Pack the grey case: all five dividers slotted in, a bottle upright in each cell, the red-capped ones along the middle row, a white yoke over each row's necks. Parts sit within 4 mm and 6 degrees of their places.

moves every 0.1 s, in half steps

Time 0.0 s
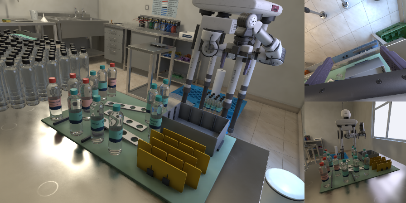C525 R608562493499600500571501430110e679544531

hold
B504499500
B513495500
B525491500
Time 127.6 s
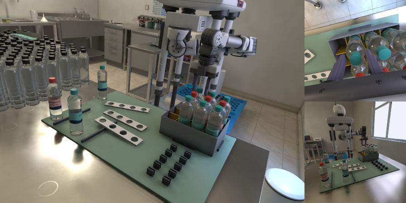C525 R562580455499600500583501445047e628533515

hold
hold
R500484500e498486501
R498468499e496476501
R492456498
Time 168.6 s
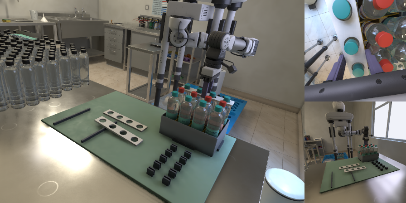C525 R567581450499600501444500417045e629534515

R500500500
hold
hold
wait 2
R500486500
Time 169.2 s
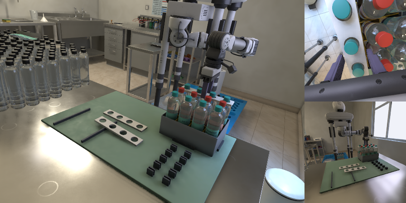C525 R567581450499600501444500417052e629534515

R498470499e499476498
R492454498
R483446495500500500506
R459456491
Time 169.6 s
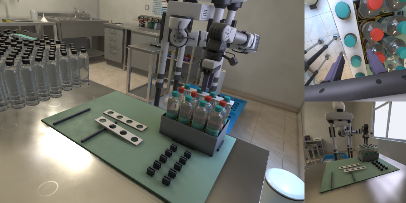C525 R566572450499600501444500417052e628528513

R436472484
R417484479501500502500e466476428
R406488478e458474422
R402490479501500502500
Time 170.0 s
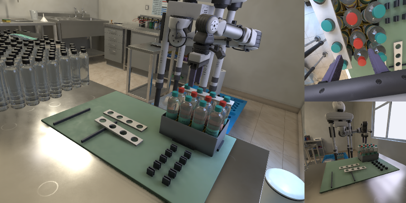C525 R549567446498600501444500417058e621523498

R401494476
R401502476501500502500
R403512477e441492429
R408530478501500502500e441504436
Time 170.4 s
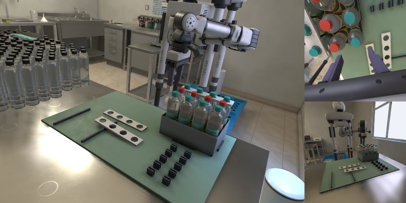C525 R527568440497600503445501417058e608521480

R416548481e445518443
R422562480499500502500e448526450
R426568481499500504500e447534454
R428570484e447536458
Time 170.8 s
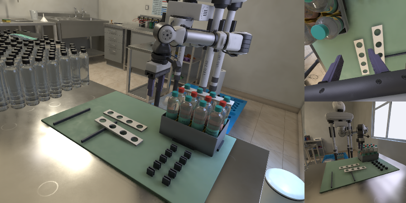C525 R510580436496600504445501417058e595526468

R430572484e446534462
R432572483501500502500
R432572483
R432572483
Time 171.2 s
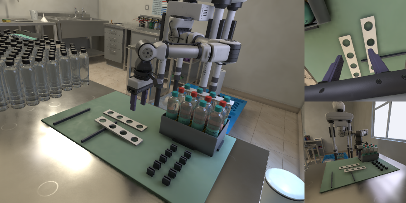C525 R494596433495600505445501417058e582534460

R432572483499500502500e437536474
R438570485e441532479
R446564487e450536486
R461550491499498502500e467530493
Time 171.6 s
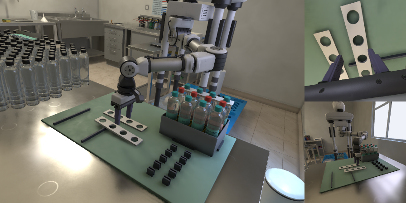C525 R481611429494600505445501417058e569542455

R478534496e480518497
R490516497e490506497
hold
hold
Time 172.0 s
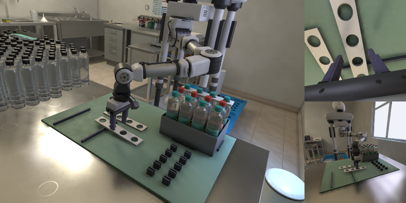C525 R478616429494600505446501416058e566545455

hold
R500512500
R499522502
R498528501
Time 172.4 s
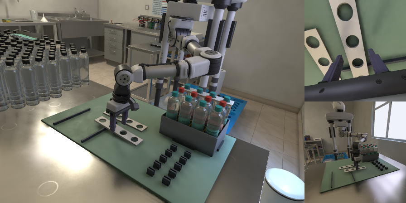C525 R478618429494600505446501416058e566546455

R498526501499502502460
R498518501499502502460
R500508500500500500460
hold
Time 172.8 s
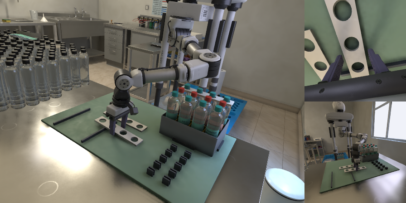C525 R477622429493600505445500416058e565549455

hold
R500500500500500500460
R500500500500500500490
R500500500500500500490
R500500500500500500490
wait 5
R502484501
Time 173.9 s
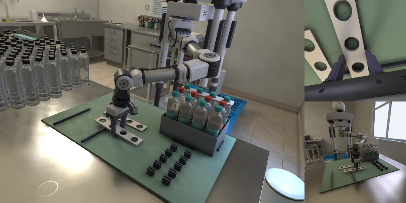C525 R477622429493600505445500416045e565549455

R504464499
R515440498e516464500
R532422497
R552416494501500498500
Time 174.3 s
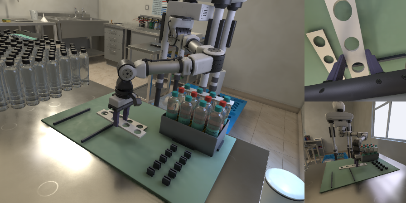C525 R481610428493600505445500416045e570542455

R564418493501500498500
R571420493499500498500e559454521
R574420494
R574420496
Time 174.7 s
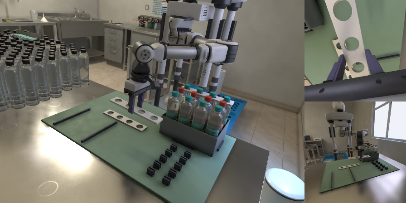C525 R496592427494600504445500416045e582533460

R573422498501500498500e555456532
R574424502e554452536
R576424503499502498500
R579428506
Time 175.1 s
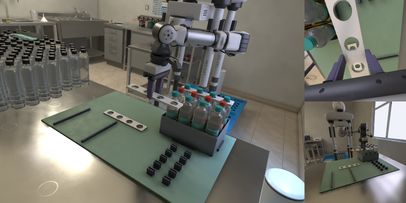C525 R512575427495600503444500417045e594523468

R583438507499500498500
R590462511
R597486517501500496500e560494559
R602504520501500496500e564500568
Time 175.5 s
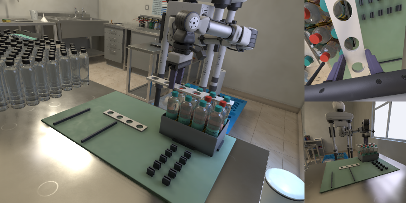C525 R532566430497600502444500417045e607520480

R603510525499500498500e564512574
R598514528499500498500e558514574
R590514527499500498500
R567512521
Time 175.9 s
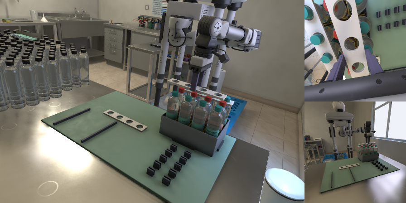C525 R554569435498600500444499417045e620523496

R542508514
R521504508501500498500
hold
hold
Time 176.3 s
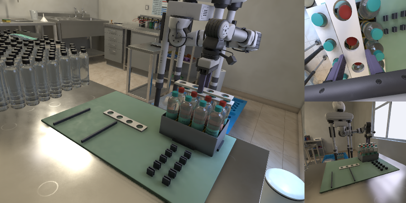C525 R559570438499600500444500417045e622525501

hold
R500508500
R500516500
R500520500500502500500
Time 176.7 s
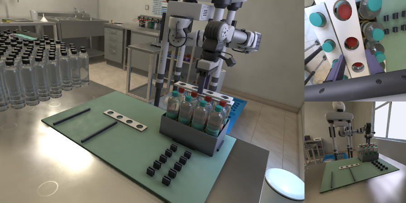C525 R559572437499600500444500417045e623526500

R500520500
R499520502
R500520500e501502502
R502520501505500495500
